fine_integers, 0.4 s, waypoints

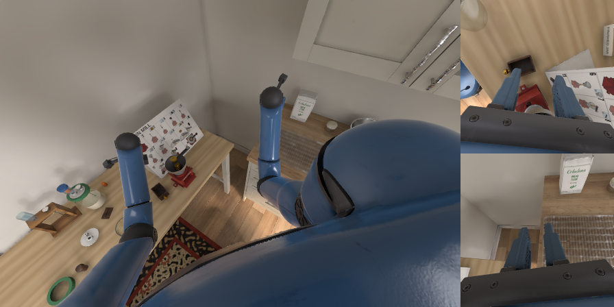R 559 -539 413, 49 -59 -64, -76 -65 0, 23. L 633 131 240, 15 23 -96, 98 -15 12, 50. Base. Camera 110 -62 893, 51 -28 -82, -49 -87 -1
55948,-53901,41348,23246,-10744,10838,2331,63345,13149,24048,-22924,-19955,-4133,4968,0,0,0

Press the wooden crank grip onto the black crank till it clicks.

55932,-53952,41331,23243,-10750,10837,2330,58177,26197,21171,-21119,-19332,-6488,4968,-17,-11,-3
